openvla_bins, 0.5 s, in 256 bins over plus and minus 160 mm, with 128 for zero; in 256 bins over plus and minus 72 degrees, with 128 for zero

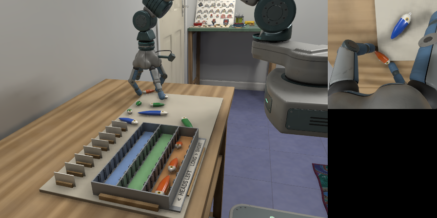R -59 -76 1063, 2 91 42, -90 20 -38, 56, tips 0 -37 157, 123 0 139, 0 37 157, -123 0 139. Base. Camera 370, -4 -92 -39

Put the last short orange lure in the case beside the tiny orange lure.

128 119 124 128 128 128 84 128 128 128 127 128 129 128 128 128 129 128 129 128 128 128
